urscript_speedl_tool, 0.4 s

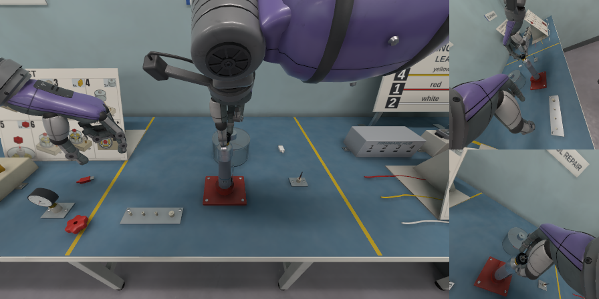R 0 213 303, 0 100 0, 12 0 99, 28, tips 15 26 124, 24 69 126, 5 68 125, -10 42 56. L -235 217 249, 0 100 0, -87 0 -49, 32, tips 15 -14 124, 15 -79 126, 6 -44 74, -10 -40 65. Base. Head 0 40. Camera 420, 0 64 77, 100 0 0

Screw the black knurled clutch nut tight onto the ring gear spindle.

speedl(in_tool([-0.003, 0.000, 0.000, 0.00, -0.01, -1.88]), a=5) # right
rq_move(179) # right
set_thumb([0.000, 0.000, 0.000]) # right
set_index([0.000, 0.000, 0.000]) # right
set_middle([0.003, -0.001, 0.000]) # right
set_ring([0.000, -0.004, 0.019]) # right
speedl(in_tool([0.000, 0.000, 0.000, 0.00, 0.00, 0.00]), a=5) # left
rq_move(170) # left
set_thumb([0.000, 0.000, 0.000]) # left
set_index([0.000, 0.000, 0.000]) # left
set_middle([0.000, 0.000, 0.000]) # left
set_ring([0.000, 0.000, 0.000]) # left
set_base([0.000, 0.000, 0.000])
set_head([0.00, 0.00])
